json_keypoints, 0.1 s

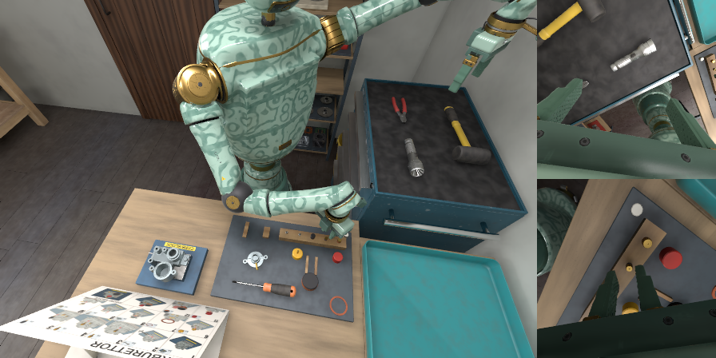R 463 -66 87, 0 2 -100, 100 -2 0, 24. L 458 361 476, 0 0 -100, 0 -100 0, 110. Base. Camera 637 -446 867, -48 36 -80, 60 80 0
{"right": {"points": [462.2, -68.4, 207.3, 440.8, -65.6, 87.2, 484.9, -66.4, 87.4]}, "left": {"points": [457.7, 361.5, 596.0, 458.0, 296.3, 476.1, 457.9, 426.3, 475.9]}, "base": [0.0, 0.0, 0.000]}

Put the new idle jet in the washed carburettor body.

{"right": {"points": [464.9, -70.8, 201.3, 443.5, -69.5, 81.2, 487.6, -70.3, 81.4]}, "left": {"points": [457.8, 361.5, 596.0, 458.1, 296.3, 476.1, 458.0, 426.3, 475.9]}}
